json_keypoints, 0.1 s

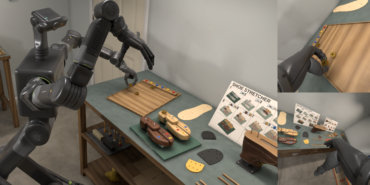R 422 -304 579, 0 0 -100, 100 0 0, 96, tips 15 -12 123, 21 106 124, 4 106 125, -13 107 122, -28 104 102. L 448 528 75, 0 0 -100, -97 -24 0, 21, tips 15 -28 124, 24 -64 125, 7 -65 126, -10 -40 60, -21 -39 54. Base. Camera 364 -1353 1022, 7 88 -47, 100 -5 6
{"right": {"points": [422.0, -303.7, 699.0, 363.8, -304.0, 579.1, 479.8, -303.9, 578.9], "thumb": [15.0, -12.0, 123.1], "index": [21.1, 105.7, 124.2], "middle": [4.0, 106.3, 125.3], "ring": [-12.5, 106.7, 121.6], "little": [-28.1, 104.4, 102.2]}, "left": {"points": [448.4, 527.6, 194.8, 428.5, 522.6, 74.9, 468.0, 532.5, 74.8], "thumb": [15.3, -28.4, 124.5], "index": [23.6, -63.6, 125.1], "middle": [6.5, -64.7, 125.6], "ring": [-9.6, -40.4, 60.0], "little": [-20.9, -39.2, 54.4]}, "base": [0.0, 0.0, 0.000]}

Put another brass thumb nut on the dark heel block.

{"right": {"points": [421.1, -304.2, 699.1, 363.0, -304.5, 579.2, 479.0, -304.4, 579.0]}, "left": {"points": [454.3, 488.3, 248.8, 442.1, 483.9, 128.8, 466.3, 492.5, 128.8], "thumb": [17.3, -49.7, 118.1], "index": [22.0, -54.5, 122.4], "middle": [6.0, -53.3, 121.3], "ring": [-9.6, -41.4, 57.0], "little": [-20.9, -40.2, 52.4]}, "base": [0.1, 0.1, 0.000]}
